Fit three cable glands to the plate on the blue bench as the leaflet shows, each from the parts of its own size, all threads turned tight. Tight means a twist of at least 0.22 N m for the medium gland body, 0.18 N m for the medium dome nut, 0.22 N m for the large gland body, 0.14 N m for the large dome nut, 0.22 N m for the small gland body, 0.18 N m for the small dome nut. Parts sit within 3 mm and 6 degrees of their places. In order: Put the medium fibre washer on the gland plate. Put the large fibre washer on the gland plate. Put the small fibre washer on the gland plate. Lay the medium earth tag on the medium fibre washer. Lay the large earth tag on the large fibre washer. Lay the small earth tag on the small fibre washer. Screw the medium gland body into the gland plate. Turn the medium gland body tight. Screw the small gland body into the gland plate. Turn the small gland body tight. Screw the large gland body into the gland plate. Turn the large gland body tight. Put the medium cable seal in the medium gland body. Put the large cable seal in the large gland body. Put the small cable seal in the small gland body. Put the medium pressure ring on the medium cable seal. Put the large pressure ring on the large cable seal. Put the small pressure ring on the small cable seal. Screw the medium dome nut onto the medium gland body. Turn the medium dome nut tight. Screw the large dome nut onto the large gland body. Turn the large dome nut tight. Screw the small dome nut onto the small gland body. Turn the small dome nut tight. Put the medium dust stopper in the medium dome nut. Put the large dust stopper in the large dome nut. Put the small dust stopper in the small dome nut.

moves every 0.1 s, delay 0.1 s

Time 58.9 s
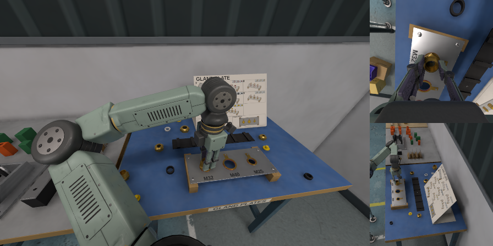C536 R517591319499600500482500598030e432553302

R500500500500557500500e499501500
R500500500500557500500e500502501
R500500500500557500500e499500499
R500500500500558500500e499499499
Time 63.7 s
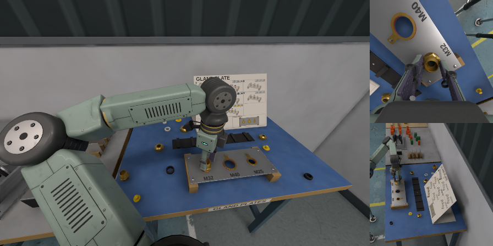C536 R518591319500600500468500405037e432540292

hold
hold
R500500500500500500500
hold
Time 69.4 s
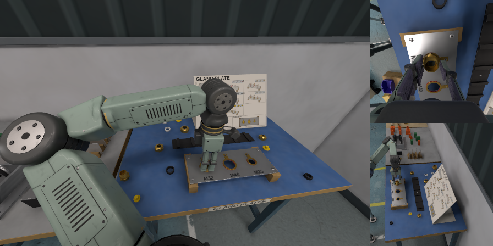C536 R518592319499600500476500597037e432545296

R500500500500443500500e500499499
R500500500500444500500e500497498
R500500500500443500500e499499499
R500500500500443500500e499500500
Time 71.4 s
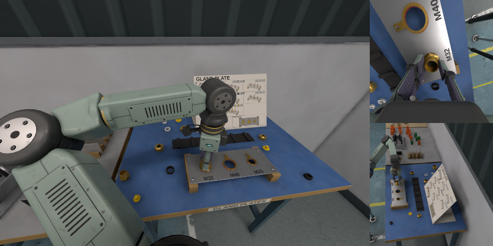C536 R517592319500600500470500405030e431543294

R500500501500543500500
R500500501500551500500
R500500501500557500500e502521515
R500500500500557500490e501508506
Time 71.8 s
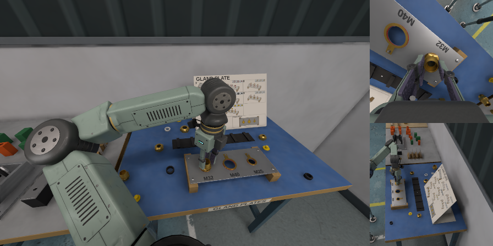C536 R517592319500600499416499445030e432553302

R500500500500558500500e500503502
R500500500500558500500e500497498
R500500500500558500500e498497497
R500500500500557500500e499496497
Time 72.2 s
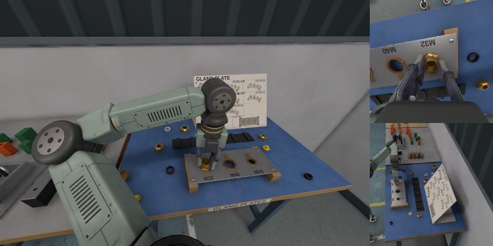C536 R517592319499600500403500524030e432553301

R500500500500558500500e499498498
R500500500500557500500e499501500
R500500500500557500500e500502501
R500500500500558500500e500500500
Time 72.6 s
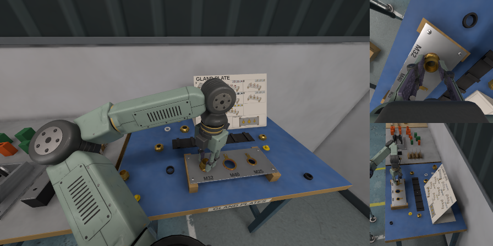C536 R517592319500600500451500587030e432553301

R500500500500559500500e500499499
R500500500500557500500e499501500
R500500500500556500500e500502501
R500500500500557500500e500500500
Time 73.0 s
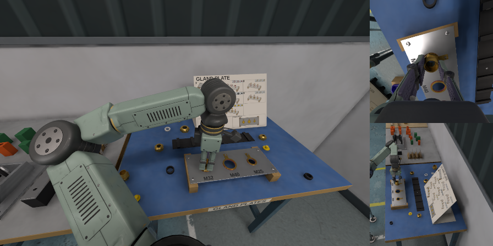C536 R517592319500600500531500595030e432553301

R500500500500558500500e500499499
R500500500500557500500e499501500
R500500500500558500500e500502501
R500500500500558500500e500499500
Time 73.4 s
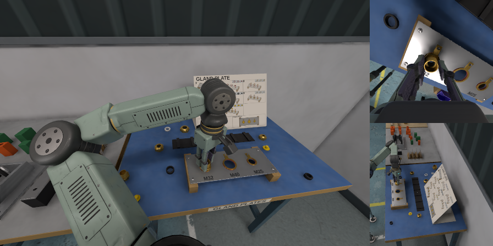C536 R518592319500600500591500541030e432554302

R500500500500558500500e499499499
R500500500500557500500e500500500
R500500500500558500500e500502501
R500500500500558500500e500500500
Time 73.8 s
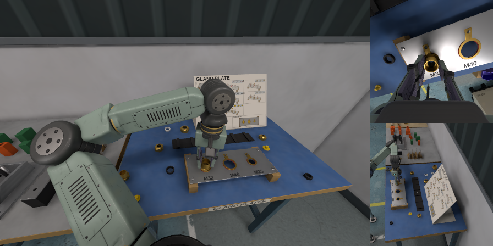C536 R518592319500600500592500461030e432554302

R500500501500558500500e501509506
R500500501500553500500
R500500501500535500500
hold
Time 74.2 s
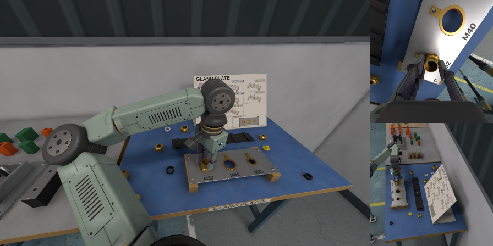C536 R518592319500600499545500411030e433559305

hold
hold
R500500501500494499510
R500500501500487499507
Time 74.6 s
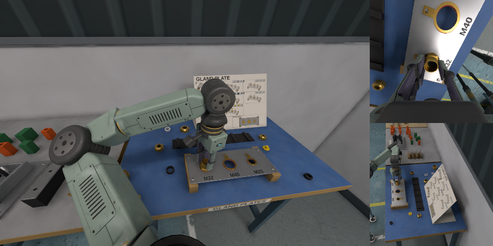C536 R518592319501600500548499412034e433560305

R500500500500478500500e496484489
R500500499500469500500
R500500499500456500500
R500500500500448500500
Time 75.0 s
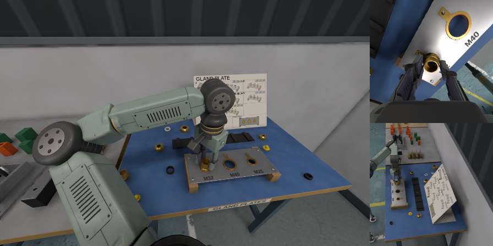C536 R518592319501600500579500439037e431552300

R500500500500444500500e499475483
R499500500500443500500e500485489
R500500500500443500500e500493495
R500500500500442500500e500499499
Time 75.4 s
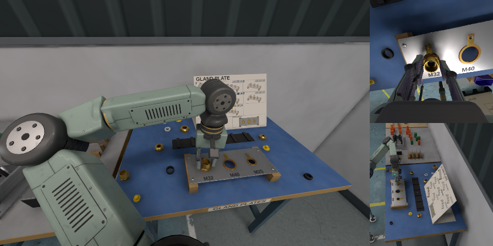C536 R518592319500600500597500526037e431544295

R500499500500443500500e500501501
R500500500500443500500e499504503
R500500500500443500500e500502502
R500500500500443500500e500499499
